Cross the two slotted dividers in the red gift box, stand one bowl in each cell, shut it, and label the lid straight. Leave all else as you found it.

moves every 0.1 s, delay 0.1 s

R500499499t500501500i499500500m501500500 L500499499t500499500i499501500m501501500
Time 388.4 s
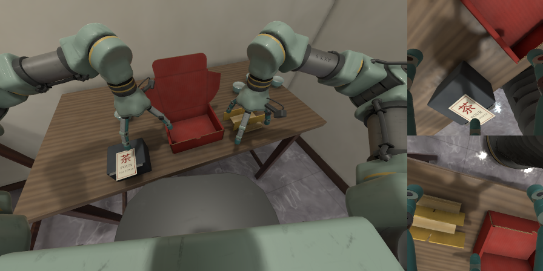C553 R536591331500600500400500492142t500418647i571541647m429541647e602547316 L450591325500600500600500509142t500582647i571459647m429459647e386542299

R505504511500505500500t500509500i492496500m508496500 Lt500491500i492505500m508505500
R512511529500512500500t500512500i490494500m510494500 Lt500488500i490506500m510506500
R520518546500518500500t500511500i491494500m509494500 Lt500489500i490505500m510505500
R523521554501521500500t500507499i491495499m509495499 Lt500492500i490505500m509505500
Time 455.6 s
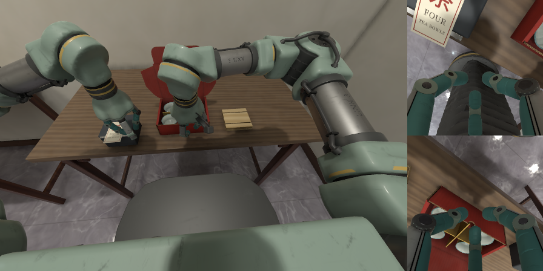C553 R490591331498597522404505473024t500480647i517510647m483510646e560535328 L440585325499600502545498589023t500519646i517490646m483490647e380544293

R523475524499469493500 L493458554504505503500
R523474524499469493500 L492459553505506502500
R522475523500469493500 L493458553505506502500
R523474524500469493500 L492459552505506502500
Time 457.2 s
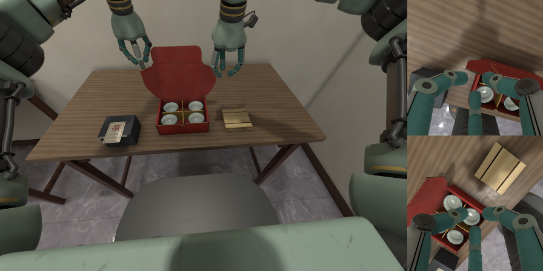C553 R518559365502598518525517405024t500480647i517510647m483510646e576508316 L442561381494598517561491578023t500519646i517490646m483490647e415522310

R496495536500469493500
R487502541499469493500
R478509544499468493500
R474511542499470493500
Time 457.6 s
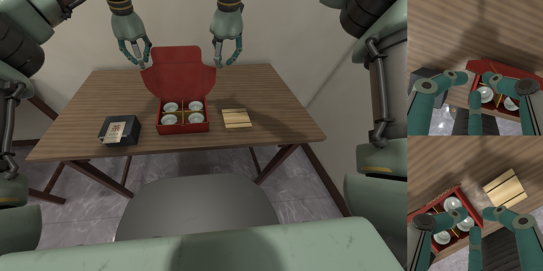C553 R515559379503598517559512420024t500480647i517510647m483510646e563509319 L442562381494598517561491578023t500519646i517490646m483490647e415522310

R481509528500479495500
R490504513500489498500
hold
hold
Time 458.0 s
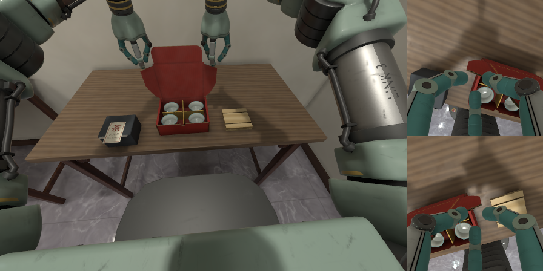C553 R510562387504598517573509432024t500480647i517510647m483510646e552512321 L442562381494598517561491578023t500519646i517490646m483490647e415522310

R502499497501500500500
R501499498
hold
hold
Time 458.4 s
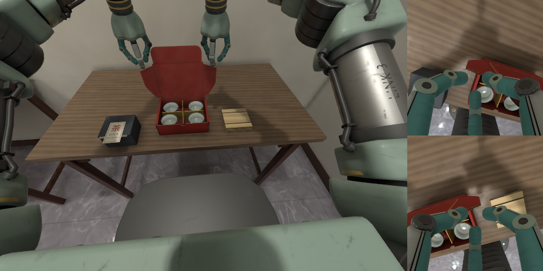C553 R510562387504598518573509433024t500480647i517510647m483510646e552512321 L442562381494598517561491578023t500519646i517490646m483490647e415522310

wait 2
L501498497
hold
R500499498
hold
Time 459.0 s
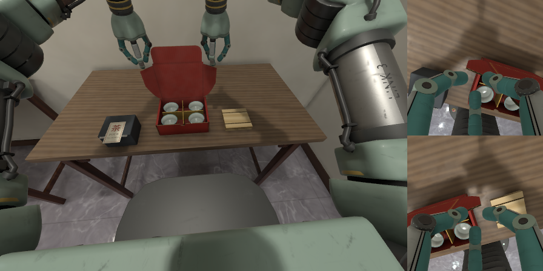C553 R510562387504598518573509433024t500480647i517510647m483510646e552512321 L442561381494598517561491578023t500519646i517490646m483490647e415521310

hold
R500508500500499500500 L498509500e502512506
R500516502499498500500 L496518501500501501500
R500522503 L496523502
R500519503 L498520502
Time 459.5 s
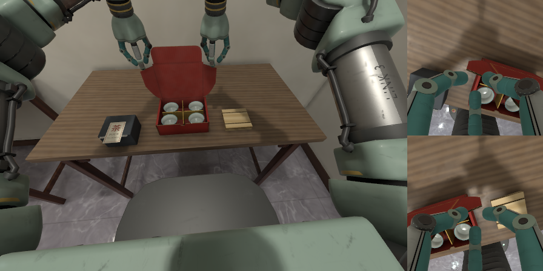C553 R510565387504598517574509433024t500480647i517510647m483510646e552515323 L441565382493598517562491578023t500519646i517490646m483490647e413526311

R501514501 L499514501
R502509499 L500509500
R501506498 L500505499
R500504499t500505500m503498500 L501504499t500497500m503502500
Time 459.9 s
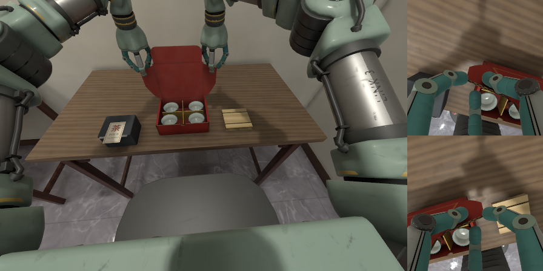C553 R510570388504599517574509434024t500480647i517510647m483510646e553517323 L441570382493598517562491578023t500519646i517490646m483490647e413528311

R500503499t500506500 L500503499t500496500m504502500
R500502499t500506500i499499500m504498501 L500502500t500496500m504502500
Rt500506500m504498501 Lt500496500m504502500
R501500498t500506500m504497500 L501499499t500496500m504502500
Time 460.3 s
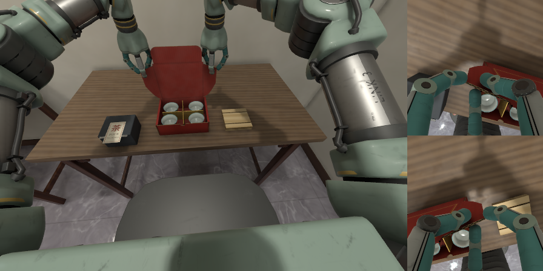C553 R510572388504599517574509434018t500486647i518511647m486508647e553518323 L441572383493598516562491578018t500515646i518490647m486492647e413529311

R501499498t500506499m506497499 Lt500496500m504503500
Rt500506499m506497499 Lt500496500m505503500
Rt500501500m505497500 Lt500496500m505503500
Rt500504498i494497497m505497497 Lt500496500m501500499
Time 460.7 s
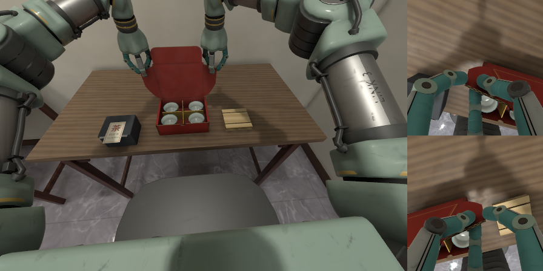C553 R510572389504599517574509434010t500492647i518510647m491506647e553518324 L441572383493598517562491578012t500510646i518490646m491495647e413529312

R501499497500502500500t500509495i487493494m511493493 L501499497500498500500t500499499i497501499m504502498
R501499492501508501500t500514491i482490490m516490487 L501499492501492499500t500494496i490505495m511506493
R501499486502516501500m517490488 L502499486502484499500t500489493i485509492m517510489
R500499482503521502500t500512493i488497495m517488488 L504499482503479498500t500492495i488506494m513508492
